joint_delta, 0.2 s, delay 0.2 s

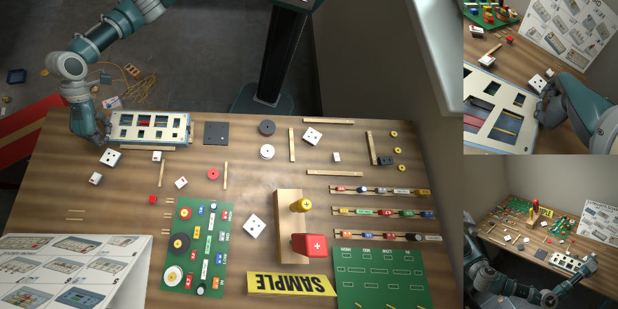R joints 52 46 -33 60 75 -63 -21, 679 -365 39, 1 15 -99, 95 30 6, 0, tips 18 34 106, 19 55 108, 6 44 71, -10 41 64, -21 40 58. Torso joints 644. Base. Camera 776 104 667, -30 -12 -95, -39 92 1

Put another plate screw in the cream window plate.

R496498501496500505496501t500502499i500499499m500500500r500500500l500500500 B500500500
